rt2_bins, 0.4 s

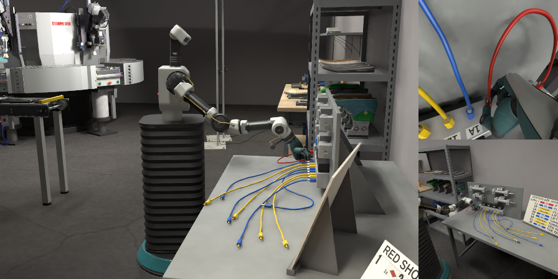R 682 -503 61, 76 -55 -35, 10 63 -77, 3, tips 19 34 106, 18 58 107, 6 46 62, -10 43 56, -22 42 50. Base. Camera 184 -2571 651, 0 97 -22, 100 0 -1

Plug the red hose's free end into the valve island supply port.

0 130 128 128 128 128 128 255 129 138 122 130 120 122 128 127 129 128 128 129 128 128 128 128 128 128
